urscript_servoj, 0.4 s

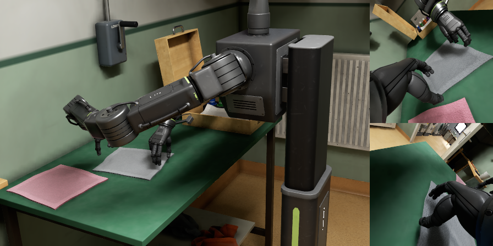R joints 51 33 -80 103 70 -51 -25, 408 8 854, 0 0 -100, 4 100 0, 56, tips 13 5 104, 20 73 106, 6 74 105, -8 33 56, -18 33 50. L joints 61 37 -67 74 101 -67 -62, 558 141 921, -1 -3 -100, -6 100 -3, 56, tips 12 -5 105, 20 -73 106, 5 -74 105, -9 -33 56, -18 -33 50. Torso joints 778. Base. Camera -433 1311 1532, 47 -82 -33, -87 -48 -4
servoj([0.8857, 0.5673, -1.3899, 1.7995, 1.2202, -0.8936, -0.4331]) # right
rq_move(77) # right
set_thumb([0.013, 0.005, 0.104]) # right
set_index([0.020, 0.073, 0.106]) # right
set_middle([0.006, 0.074, 0.105]) # right
set_ring([-0.008, 0.033, 0.056]) # right
set_little([-0.018, 0.033, 0.050]) # right
servoj([1.0654, 0.6537, -1.1766, 1.2859, 1.7616, -1.1652, -1.0882]) # left
rq_move(78) # left
set_thumb([0.012, -0.005, 0.105]) # left
set_index([0.020, -0.073, 0.106]) # left
set_middle([0.005, -0.074, 0.105]) # left
set_ring([-0.009, -0.033, 0.056]) # left
set_little([-0.018, -0.033, 0.050]) # left
set_torso([0.778])
set_base([0.000, 0.000, 0.0000])

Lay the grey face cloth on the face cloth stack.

servoj([0.9434, 0.5172, -1.3647, 1.6826, 1.3798, -0.9482, -0.6189]) # right
set_index([0.021, 0.074, 0.105]) # right
servoj([1.0896, 0.4555, -1.2030, 1.1033, 1.6977, -1.1074, -1.0545]) # left
rq_move(77) # left
set_little([-0.018, -0.032, 0.050]) # left
